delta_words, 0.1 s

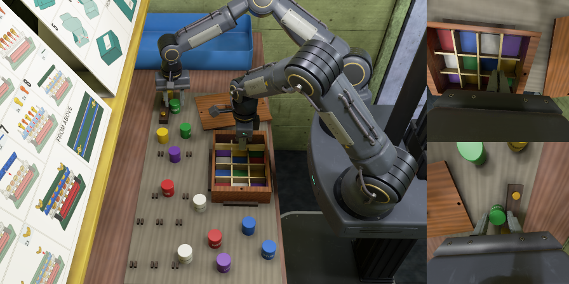R -135 990 1107, 0 100 0, -99 0 -11, 41. L 87 965 885, 0 100 0, 2 0 100, 3. Base. Camera 1050, 0 73 68, 100 0 0

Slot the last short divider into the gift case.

R right 0 tipaway 0 L right 1 down 6 tipaway 0 close 3 B500500500
